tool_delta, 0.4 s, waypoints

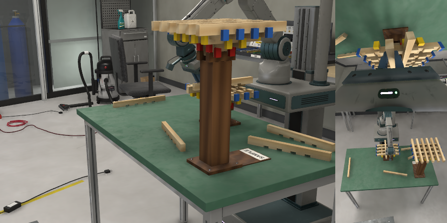R 137 325 1630, 44 87 23, -48 1 88, 18. Base. Camera 1293, 0 26 97, 100 1 0

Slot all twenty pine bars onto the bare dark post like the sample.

R506500512500500500482 B500500500
